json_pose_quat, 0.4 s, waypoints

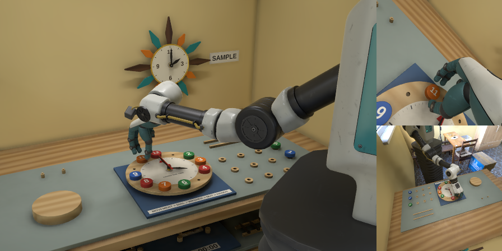R 676 -250 73, 0 0 -100, 96 -28 0, 38, tips 15 20 124, 24 73 126, 6 73 125, -10 40 66, -21 40 59. Base. Camera -48 577 590, 52 -77 -37, -83 -56 0
{"arm": {"position": [0.676, -0.250, 0.073], "rotation": [0.000, -0.799, -0.602, 0.000], "gripper": 0.038, "thumb": [0.015, 0.020, 0.124], "index": [0.024, 0.073, 0.126], "middle": [0.006, 0.073, 0.125], "ring": [-0.010, 0.040, 0.066], "little": [-0.021, 0.040, 0.059]}, "base": [0.000, 0.000, 0.000]}

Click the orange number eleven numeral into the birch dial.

{"arm": {"position": [0.666, -0.249, 0.073], "thumb": [0.014, 0.021, 0.124], "index": [0.024, 0.072, 0.126], "ring": [-0.010, 0.040, 0.065], "little": [-0.021, 0.040, 0.060]}}
